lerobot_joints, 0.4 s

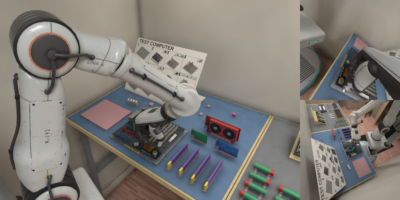R joints 5 8 124 16 79 -152, 425 88 35, 0 0 -100, -21 98 0, 0, tips 25 53 154, 26 78 155, 9 62 106, -14 57 94, -30 55 85. Torso joints 406. Base. Camera 65 -424 667, 49 67 -56, 79 -61 -4
{"j1.pos": 5.3, "j2.pos": 7.8, "j3.pos": 124.3, "j4.pos": 16.5, "j5.pos": 78.9, "j6.pos": -151.9, "grip.pos": 0, "thumb_x.pos": 24.5, "thumb_y.pos": 52.6, "thumb_z.pos": 154.2, "index_x.pos": 26.3, "index_y.pos": 77.8, "index_z.pos": 155.4, "middle_x.pos": 9.3, "middle_y.pos": 62.0, "middle_z.pos": 105.6, "ring_x.pos": -13.9, "ring_y.pos": 57.5, "ring_z.pos": 94.1, "little_x.pos": -30.3, "little_y.pos": 55.2, "little_z.pos": 84.8, "t1.pos": 405.9, "forward.pos": 0.0, "left.pos": 0.0, "turn_left.pos": 0.0}

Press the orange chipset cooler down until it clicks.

{"j1.pos": 5.4, "j2.pos": 9.8, "j3.pos": 125.1, "j4.pos": 18.2, "j5.pos": 76.1, "j6.pos": -153.0, "grip.pos": 0, "thumb_x.pos": 24.6, "thumb_y.pos": 56.8, "thumb_z.pos": 154.9, "index_x.pos": 26.6, "index_y.pos": 73.2, "index_z.pos": 157.1, "middle_x.pos": 9.2, "middle_y.pos": 62.1, "middle_z.pos": 105.8, "ring_x.pos": -13.9, "ring_y.pos": 57.5, "ring_z.pos": 94.1, "little_x.pos": -29.3, "little_y.pos": 55.3, "little_z.pos": 84.1, "t1.pos": 404.8, "forward.pos": 0.0, "left.pos": -0.1, "turn_left.pos": 0.0}
